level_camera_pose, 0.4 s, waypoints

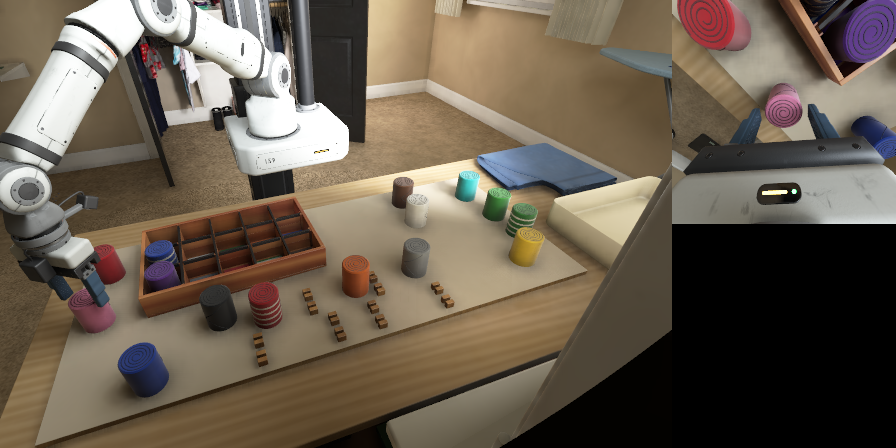R -461 470 439, 0 100 0, 97 0 -23, 68. Base. Camera 559, -1 59 80, 100 2 0
R385618360500600500597500477068 B500500500

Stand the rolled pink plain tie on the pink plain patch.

R385621360500600500597500477047
